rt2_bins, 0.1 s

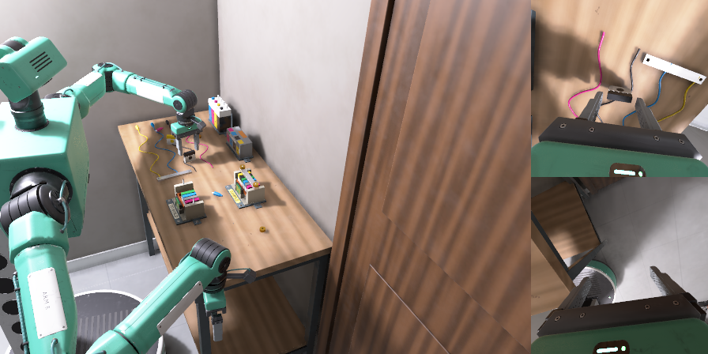R 440 -405 32, 0 0 -100, 0 -100 0, 110. L 475 386 52, 0 1 -100, -93 -37 0, 61. Base. Camera 353 -1123 961, 23 79 -57, 97 -26 3

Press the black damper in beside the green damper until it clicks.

0 128 128 128 128 128 128 0 128 128 127 128 128 128 114 128 128 128
